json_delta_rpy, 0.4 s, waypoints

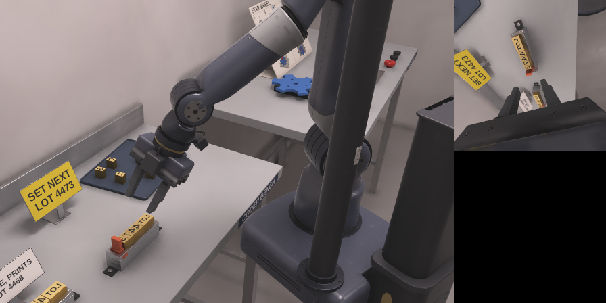R 235 366 167, 19 39 -90, -89 -32 -33, 45. Base. Camera -456 751 740, 65 -56 -51, -63 -77 4

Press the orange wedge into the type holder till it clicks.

{"done": true}
